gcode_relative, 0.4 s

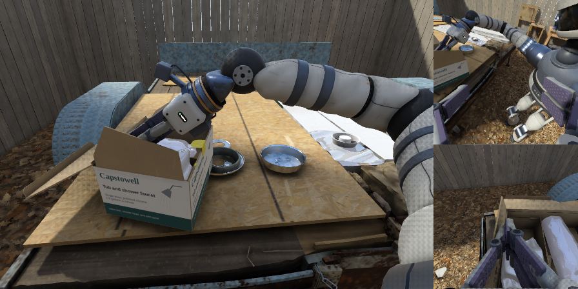R 500 -269 288, 68 46 -57, 57 -82 1, 0. L 331 68 399, -40 -81 -42, -92 36 17, 120. Camera 129 -69 487, 58 -67 -46, -75 -66 0

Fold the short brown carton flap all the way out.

T1 G91 G1 X-28.2 Y39.5 Z-19.3 A0.2 B0.2 C-1.4 S0.2
